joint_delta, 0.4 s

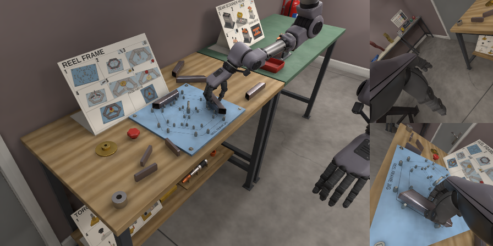R joints -26 -1 105 -12 -42 18, 318 -289 904, 0 0 -100, 98 -21 0, 24, tips 15 28 124, 22 66 125, 5 66 125, -12 42 56, -28 40 51. L joints -11 11 119 8 -70 6, 416 312 1035, 0 0 -100, -100 0 0, 96, tips 15 12 123, 26 -105 124, 5 -106 125, -16 -106 122, -40 -102 103. Torso joints 680. Base. Camera 951 479 1546, -42 -67 -62, -85 52 1

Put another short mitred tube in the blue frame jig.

R505501473495521508485t502518494i499490498m500491497r500500500l500500500 B500500500
